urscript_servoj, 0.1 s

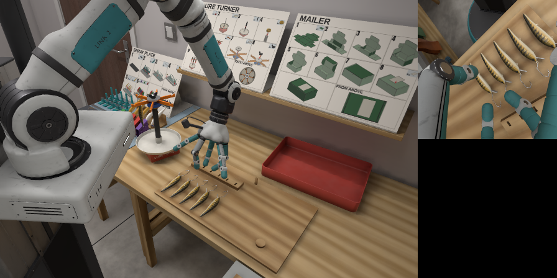R joints -46 46 104 -5 58 2, 351 279 966, -26 -39 -88, 60 65 -47, 52, tips 0 -34 147, 112 -37 129, 20 27 147, -20 27 146, -112 -37 129. Torso joints 835. Base. Camera 420 -452 1561, -6 83 -56, 100 7 -1
servoj([-0.8097, 0.8015, 1.8178, -0.0922, 1.0048, 0.0400])
rq_move(172)
set_thumb([0.000, -0.034, 0.147])
set_index([0.112, -0.037, 0.129])
set_middle([0.020, 0.027, 0.147])
set_ring([-0.020, 0.027, 0.146])
set_little([-0.112, -0.037, 0.129])
set_torso([0.835])
set_base([0.000, 0.000, 0.0000])

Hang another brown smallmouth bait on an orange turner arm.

servoj([-0.7363, 0.9106, 1.7788, -0.1383, 0.9535, -0.0834])
set_index([0.112, -0.036, 0.129])
set_middle([0.020, 0.028, 0.146])
set_ring([-0.020, 0.028, 0.146])
set_little([-0.113, -0.037, 0.129])
set_base([0.000, 0.000, -0.0003])
